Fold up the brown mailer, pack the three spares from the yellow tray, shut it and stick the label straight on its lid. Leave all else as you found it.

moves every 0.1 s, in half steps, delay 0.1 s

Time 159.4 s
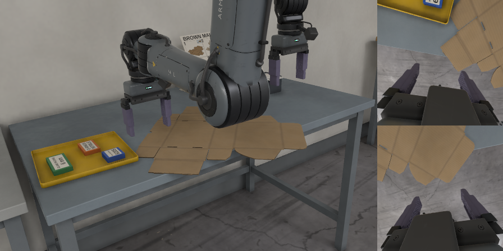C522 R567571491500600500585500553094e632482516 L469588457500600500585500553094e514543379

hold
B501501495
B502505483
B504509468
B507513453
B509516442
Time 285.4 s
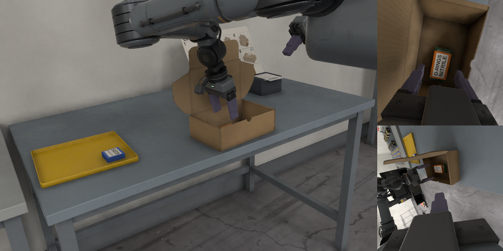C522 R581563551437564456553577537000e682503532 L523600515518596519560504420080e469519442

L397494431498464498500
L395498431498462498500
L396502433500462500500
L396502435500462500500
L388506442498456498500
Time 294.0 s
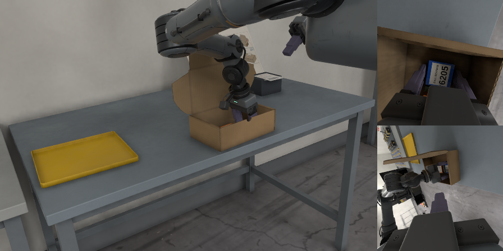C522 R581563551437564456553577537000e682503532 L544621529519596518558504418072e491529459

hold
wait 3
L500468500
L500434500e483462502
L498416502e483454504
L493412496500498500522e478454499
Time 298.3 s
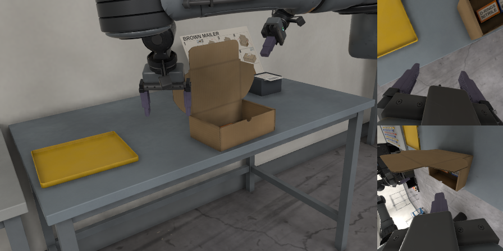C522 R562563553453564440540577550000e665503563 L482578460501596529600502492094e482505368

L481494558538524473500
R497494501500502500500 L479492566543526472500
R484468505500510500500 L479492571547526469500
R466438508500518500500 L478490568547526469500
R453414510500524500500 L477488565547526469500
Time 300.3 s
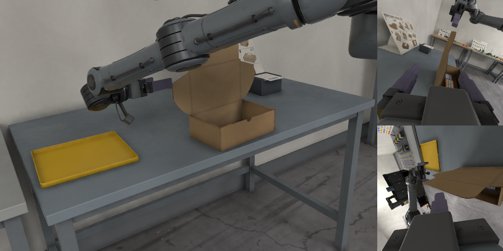C522 R528541545437564456552577537000e647499566 L475571513578503562562486423094e495531428

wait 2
R499514502
R499528502
R500526500
R501518498
R506510494
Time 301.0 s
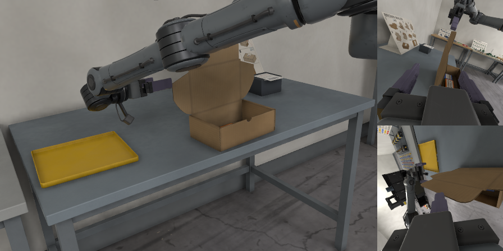C522 R528545545437564456552577537000e647501566 L475571512578503562562486423094e495531428

R511504485
R520506472
R528508458
R536512449
R537516447
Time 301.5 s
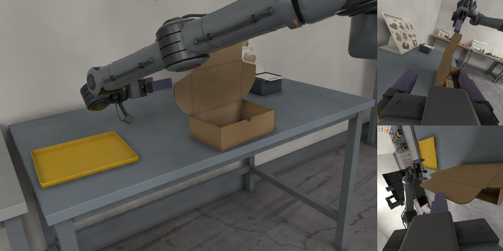C522 R532546540437564456552577537000e651503565 L474571513578503562562486423094e495531428

R535520451
R532520456
R524520465501500498500
R518520476503500502500
R513522482507500504500e515498497
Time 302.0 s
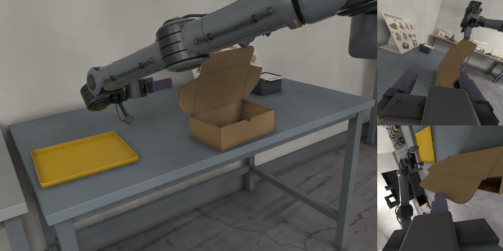C522 R540550528437564456552577537000e659505564 L475571513578503562562486423094e495531428

R510526487511500504500e511502497
R506532494514500508500e510506499
R504540497517500510500e511512497
R503548499524502514500
R501552498530502517500
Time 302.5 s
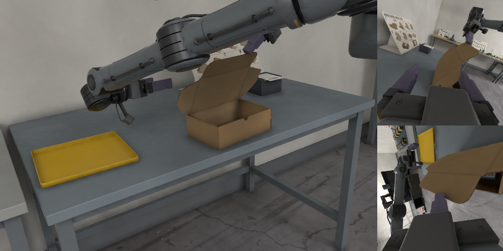C522 R542556524432563462545577546000e664506563 L475571513578503562562486423094e495531428

R501556503530502517500
R497558505527500517500
R493556512525500516500
R489552515522502514500
R491542516516502512500
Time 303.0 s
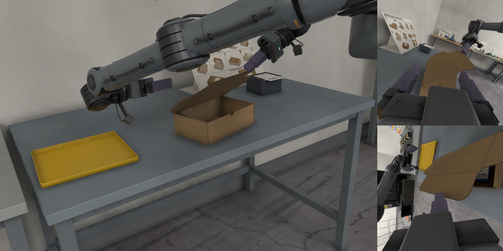C522 R542570525422558478533569564000e667513562 L475571513578503562562486423094e495531428

R493532512512500507500
R495516509507500504500
hold
hold
hold
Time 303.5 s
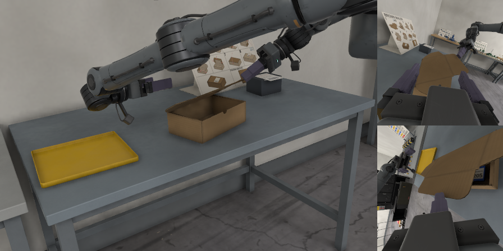C522 R540576527418554483529565570000e667517561 L474571513578503562562486423094e495531428

R508468498
R517432498500500500528
R528418511503498504500
R540426527505494507500
R559454554508488514500
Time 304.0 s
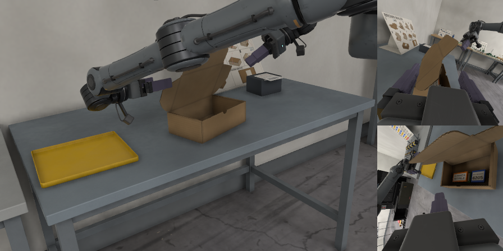C522 R545562529417553483527565572000e673512560 L474571513578503562562486423094e495531428

R572482580513484519500
R579496592516482525500
R571500595518480529540
R540516591523472536540
R507532586529466546540
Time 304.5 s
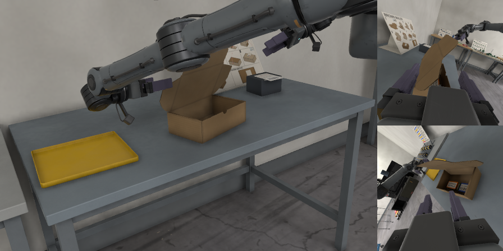C522 R564558552410537475500556583049e695505549 L475571513578503562562486423094e495531428

R483540575532462553537e427546544
R475544564533462551500e405556547
R476540555530468544500
R483536543523474536500
R490522522513484521500
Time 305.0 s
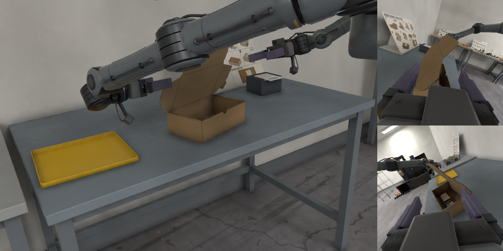C522 R559569571414506450452520586094e675517559 L474571513578503562562486423094e495531428

R496508507
R501500503
hold
L500500500500500500460
L508506493494498510460
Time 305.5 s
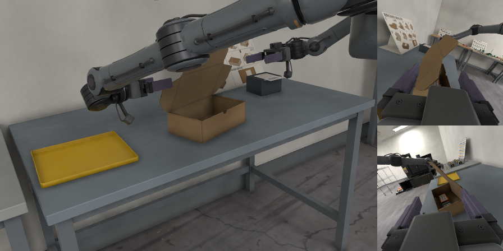C522 R559571573416503446447514584094e669523560 L475571513578503562562486423094e495531428

L517516482487498520460e450456438
L521520471482498529500e452454427
L531528465475496536500e454462410
L538532457470496545460
L538532453470498550500
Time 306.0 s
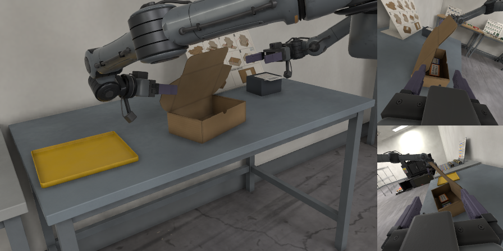C522 R558571573416503447447514584094e669523560 L481577506571533562568490427058e485522410

L539534455469498547500
L546538466470496545500
L553542484476496539500
L555544513485498523500
L556546539492500509500
